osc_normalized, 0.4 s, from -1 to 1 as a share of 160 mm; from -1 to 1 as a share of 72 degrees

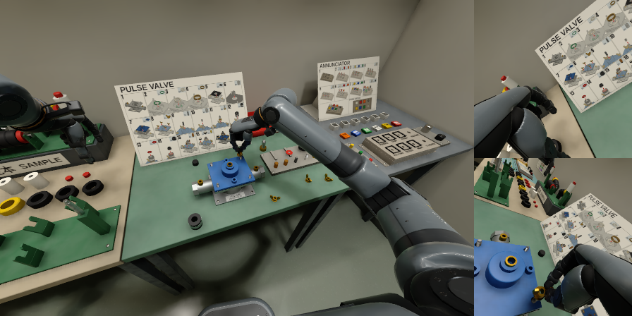R 589 -83 125, 1 7 -100, 49 87 7, 0, tips 16 39 123, 24 52 124, 6 45 63, -13 42 57. L 521 327 235, 0 0 -100, -97 -26 0, 46, tips 17 -4 124, 27 -89 125, 6 -44 75, -13 -40 66. Base. Head -8 45. Camera 131 -11 536, 70 -10 -71, -14 -99 0

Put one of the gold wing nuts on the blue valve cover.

[-0.001, -0.006, -0.008, -0.007, 0.002, 0.000, 0.99, 0.000, 0.000, 0.000, 0.000, 0.000, 0.000, 0.000, 0.000, 0.000, 0.000, 0.000, 0.000, 0.000, 0.000, 0.000, 0.000, 0.000, 0.000, 0.03, 0.000, 0.000, 0.000, 0.000, 0.000, 0.000, 0.000, 0.000, 0.000, 0.000, 0.000, 0.000, 0.000, 0.000, 0.000, 0.000, 0.000]
